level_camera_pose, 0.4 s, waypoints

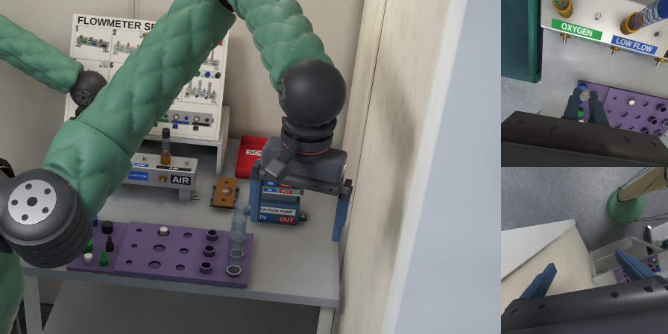R 114 707 959, 0 100 0, -96 0 28, 110. L -307 1120 1701, 0 100 0, 100 0 -8, 18. Base. Camera 1272, 4 54 84, 100 -7 0
R528677490500600500404500528110 L423780675500600500600500492018 B500500500

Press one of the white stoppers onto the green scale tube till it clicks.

L416766694500600500600500492000
